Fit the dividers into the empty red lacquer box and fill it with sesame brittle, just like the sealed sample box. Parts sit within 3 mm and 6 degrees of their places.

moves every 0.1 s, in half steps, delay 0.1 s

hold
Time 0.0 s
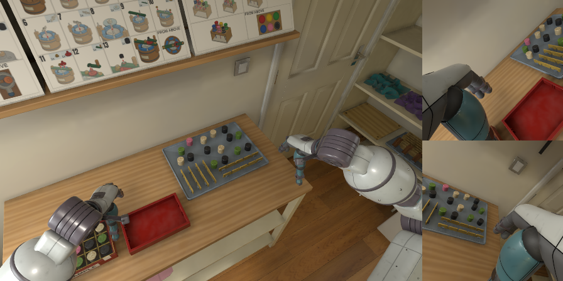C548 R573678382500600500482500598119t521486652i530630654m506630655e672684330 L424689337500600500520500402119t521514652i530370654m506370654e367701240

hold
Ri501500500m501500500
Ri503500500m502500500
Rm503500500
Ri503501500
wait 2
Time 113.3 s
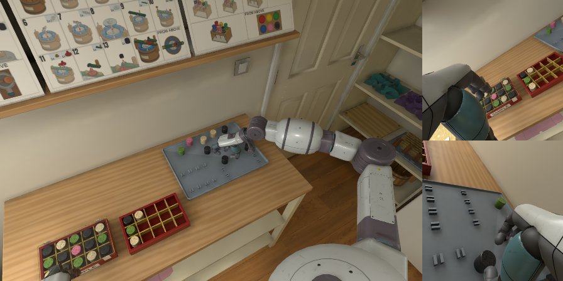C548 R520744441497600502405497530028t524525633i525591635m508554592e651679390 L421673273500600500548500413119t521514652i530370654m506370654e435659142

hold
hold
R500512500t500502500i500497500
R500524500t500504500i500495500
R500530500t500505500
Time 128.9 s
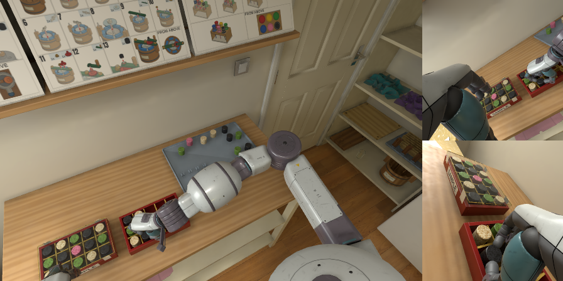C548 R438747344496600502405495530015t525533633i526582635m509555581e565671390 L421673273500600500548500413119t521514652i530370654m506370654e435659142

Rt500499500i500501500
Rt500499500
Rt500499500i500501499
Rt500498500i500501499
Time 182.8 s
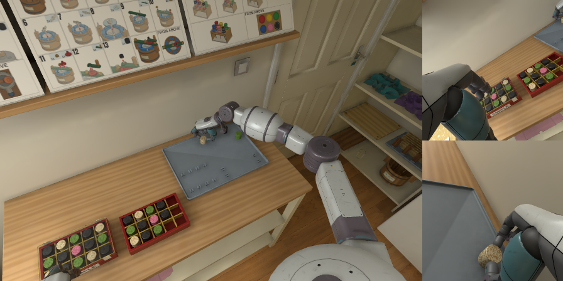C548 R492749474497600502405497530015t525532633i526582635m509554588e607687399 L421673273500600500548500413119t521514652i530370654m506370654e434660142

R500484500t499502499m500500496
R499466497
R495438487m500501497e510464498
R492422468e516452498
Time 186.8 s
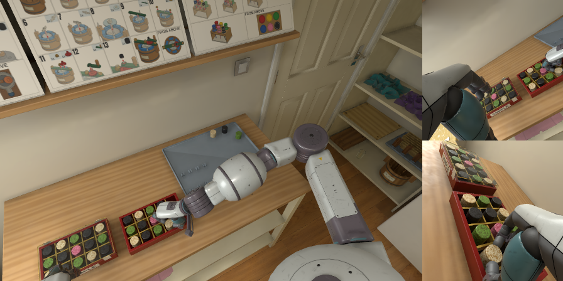C548 R459747356496600502405496530015t524533633i526582635m509555582e588667395 L421673273500600500548500413119t521514652i530370654m506370654e434660142

Rt501501500i501496499m500500499
Rt500501500i500499500
Rt500499500i500501500m500500501
Rm500500501
Rt500498500
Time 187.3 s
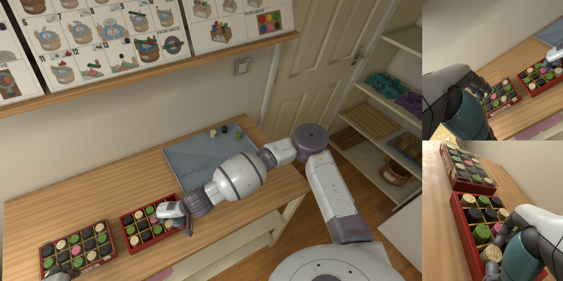C548 R459747356496600502405496530016t524533633i525584636m509555582e588667395 L421673273500600500548500413119t521514652i530370654m506370654e434660142

R500500500i500501499
R500494500t500496501i500503500
R500486500t500491502i499508499m500500503e501486498
R501474503t500492501m500499507e502476496 Le501498498
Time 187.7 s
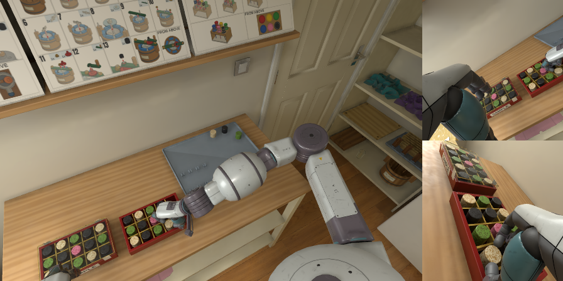C548 R459747356496600502405496530020t524530633i525586635m509555582e588667395 L421673273500600500548500413119t521514652i530370654m506370654e434660142

R503466508t500496500m500500507
R515470535t500500499m500500507
R522462571
R534478598m500500503e568488504
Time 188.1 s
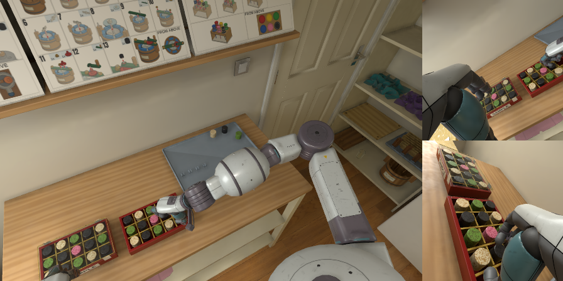C548 R461740360496600502405496530029t524524634i525592635m509554590e591662395 L421673273500600500548500413119t521514652i530370654m506370654e434660142

R536490607e568494504
R539500611
R536498612
R539502611e554512502
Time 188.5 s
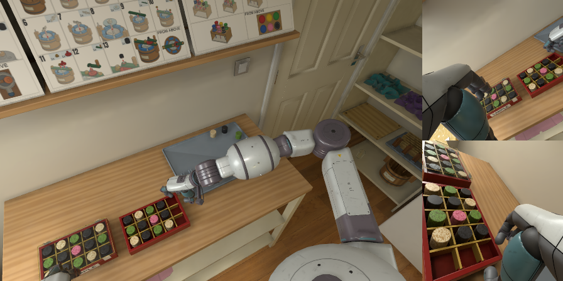C548 R469738382496600501405496530029t524524633i525592635m509554592e605662396 L421673273500600500548500413119t521514652i530370654m506370654e434660142

R538500613e548506499
R538500613
R536502612
R536498612
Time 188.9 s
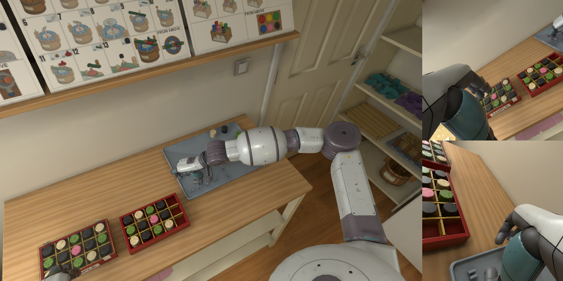C548 R477738404496600501405496529029t524524633i525592635m509554592e615664396 L421673273500600500548500413119t521514652i530370654m506370654e434660142

R538500613e529514499
R539500611
R538500613
R538502613
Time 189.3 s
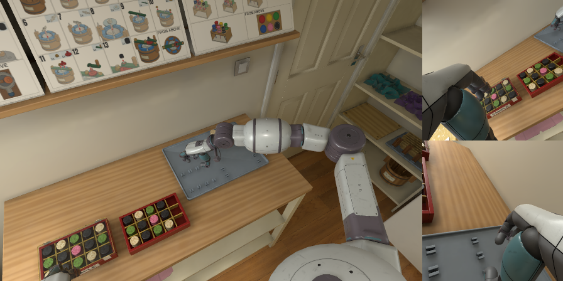C548 R485738427497600501404496529029t524524633i525592635m509554592e621668396 L421673273500600500548500413119t521514652i530370654m506370654e434660142

R536500612e505524502
R536500612503502499500e497518503 Le500500500
R539500611e492522503
R536496612e486520503
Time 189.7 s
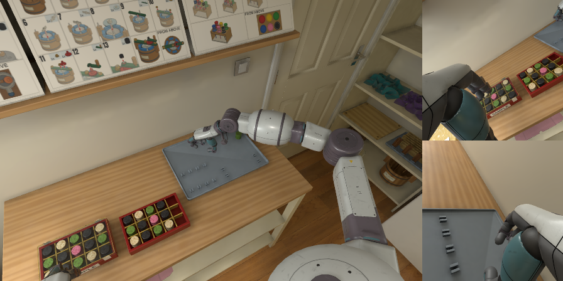C548 R493738450497600501405497530029t524524633i525592635m509554592e622674397 L421673273500600500548500413119t521514652i530370654m506370654e434660143

R539504611e476526505
R536502612e467526505
R537502610e458524506
R533512595e454524506
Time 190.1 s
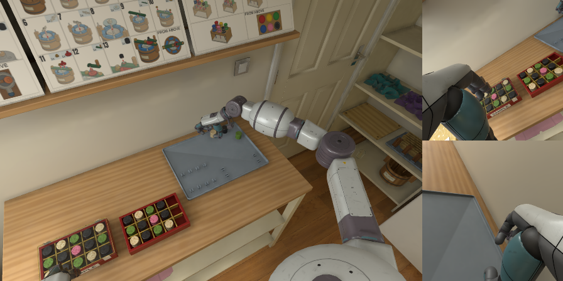C548 R501738473497600501405497530029t524524633i525592635m509554592e617679398 L421673273500600500548500413119t521514652i530370654m506370654e434660142

R527520577e456526505
R515528546e473522501
R506526520e486514503
R500516504
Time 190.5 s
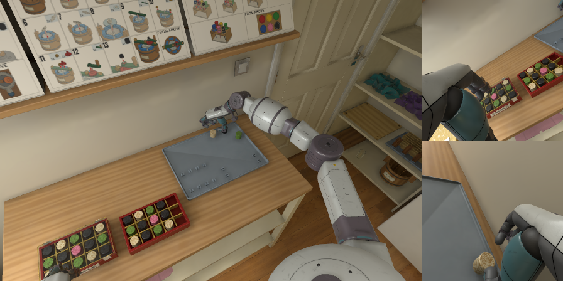C548 R505742486497600501405497530029t524524633i525592635m509554592e609685399 L421673273500600500548500413119t521514652i530370654m506370654e434660142

R500504500
hold
hold
R500512500t500501500i500499501
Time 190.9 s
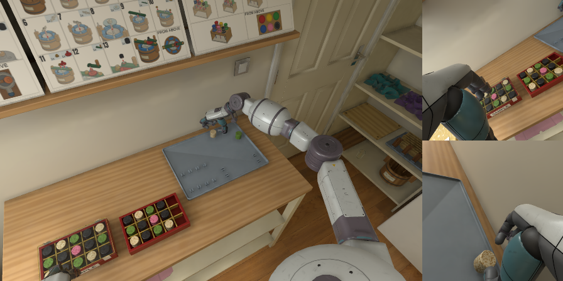C548 R506744486497600502405497530029t524524633i525592635m509554592e609685399 L421673273500600500548500413119t521514652i530370654m506370654e434660142

R500524500t500504500i501495501
R500530500t500504500
R498524499t500505500i501495500
R498514499t500504500i500494500
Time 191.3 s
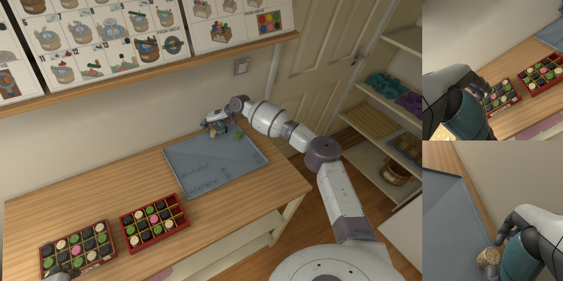C548 R506748486497600502405497530023t524528633i525587636m509554592e609687399 L421673273500600500548500413119t521514652i530370654m506370654e434660142

R500504500i500494500
Rt500502500i501495500
Rt500502500
Rt500500499i500498499
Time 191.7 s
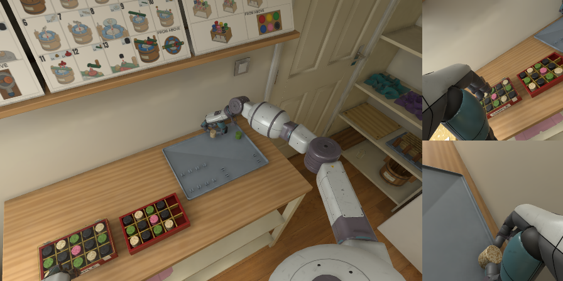C548 R505749486497600502405497530017t524531634i526582636m509554592e609688399 L421673273500600500548500413119t521514652i530370654m506370654e434660142

Rt500501499i500497498m500500496
hold
Rt500504499i501496499
Rm500500496
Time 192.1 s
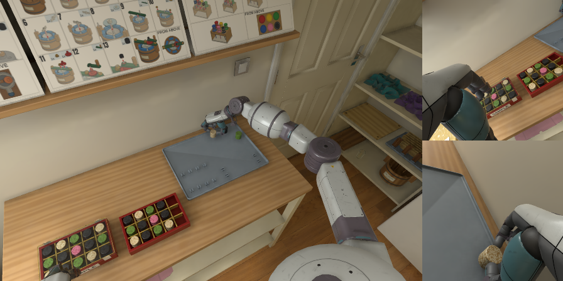C548 R505749486497600502405497530017t524531633i526581635m509554589e609688399 L421673273500600500548500413119t521514652i530370654m506370654e434660142

R500498500t500503499m500500496
R500486500m500500496
R499470497i500495498m500500496
R495442491e507466499
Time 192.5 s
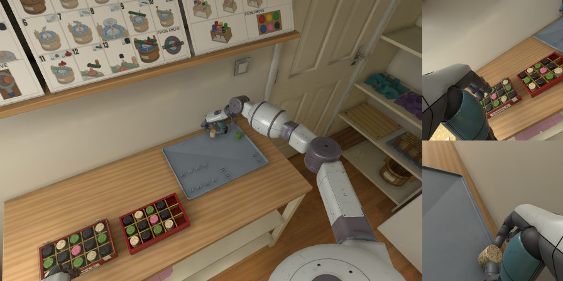C548 R505748486497600502405497530015t524532633i526582636m509555585e609688399 L421673273500600500548500413119t521514652i530370654m506370654e434660142

R490424478m500501497e512452499
R478438447
R464468417
R457496398
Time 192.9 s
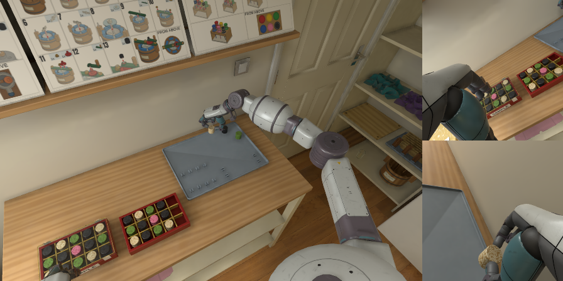C548 R502735479497600502405497530016t524532633i526581636m509555581e612680398 L421673273500600500548500413119t521514652i530370654m506370654e434659142

R453498397e528476497
R453500397e519470495
R453498397e511470496
R453498397e506476496
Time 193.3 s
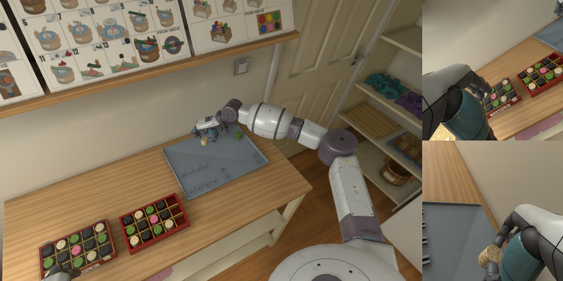C548 R493735458498600503405497530016t524532633i526581636m509556581e618675398 L421673273500600500548500413119t521514652i530370654m506370654e434660142

R456502396e499476497
R455500398e495472496
R455498398e488474497
R454500395e481480498
